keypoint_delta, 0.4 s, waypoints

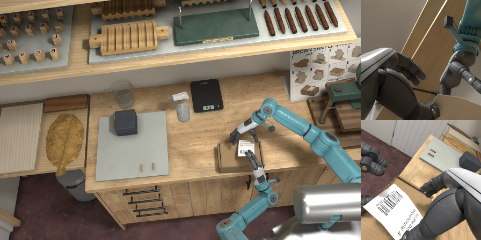R 188 1513 815, 3 97 -24, -100 3 -3, 95, tips 15 -8 124, 21 102 126, 4 102 126. L 197 1502 736, -44 -12 89, 10 98 18, 52, tips 15 -12 124, 22 -80 125, 4 -79 125. Base. Camera 1676, -7 84 53, 100 8 0

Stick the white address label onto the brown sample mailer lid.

R504489512463507517524502519t500517500i500485500m500483500 L506517502491487497503495498t500499500i500500500m500501500 B500500500
